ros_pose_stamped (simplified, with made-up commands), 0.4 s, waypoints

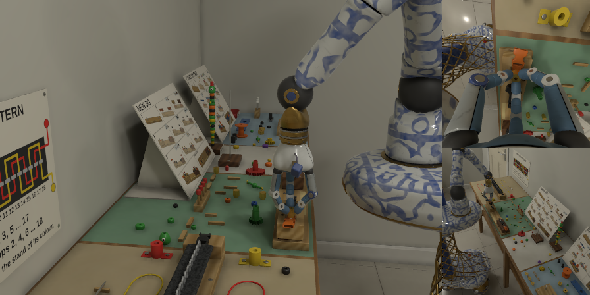R 354 185 89, 0 0 -100, 91 -41 0, 12, tips 0 -15 145, 13 6 145, -12 7 145. Base. Camera 349 1173 503, 15 -95 -27, -99 -16 -1
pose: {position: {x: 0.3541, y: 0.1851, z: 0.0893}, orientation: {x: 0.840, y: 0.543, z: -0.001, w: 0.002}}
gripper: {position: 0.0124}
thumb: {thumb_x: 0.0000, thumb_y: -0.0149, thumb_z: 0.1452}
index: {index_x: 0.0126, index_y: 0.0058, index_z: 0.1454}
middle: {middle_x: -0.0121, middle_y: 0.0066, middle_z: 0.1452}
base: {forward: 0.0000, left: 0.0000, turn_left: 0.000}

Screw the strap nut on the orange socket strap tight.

pose: {position: {x: 0.3541, y: 0.1845, z: 0.0901}, orientation: {x: 0.991, y: 0.131, z: 0.000, w: 0.003}}
gripper: {position: 0.0005}
thumb: {thumb_x: 0.0000, thumb_y: -0.0063, thumb_z: 0.1411}
index: {index_x: -0.0018, index_y: -0.0003, index_z: 0.1371}
middle: {middle_x: -0.0003, middle_y: -0.0006, middle_z: 0.1382}
base: {forward: 0.0000, left: 0.0004, turn_left: 0.000}
